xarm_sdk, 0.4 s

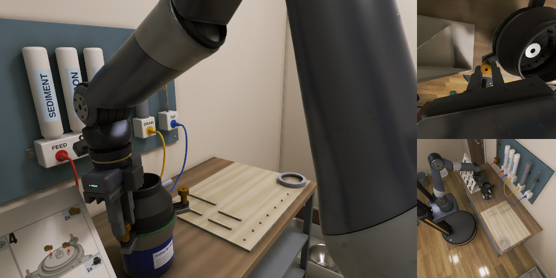R 489 14 175, 0 -1 -100, 43 -90 1, 23. Base. Camera 102 226 457, 61 -74 -29, -78 -63 -4
arm.set_servo_cartesian([488.5, 14.5, 174.8, 179.5, 0.5, 25.4])
arm.set_gripper_position(176)
base.move(0.0, 0.0, 0.0)

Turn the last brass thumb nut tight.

arm.set_servo_cartesian([488.5, 14.3, 174.3, 179.4, 0.4, 14.0])
arm.set_gripper_position(136)
base.move(0.0, -0.1, 0.0)
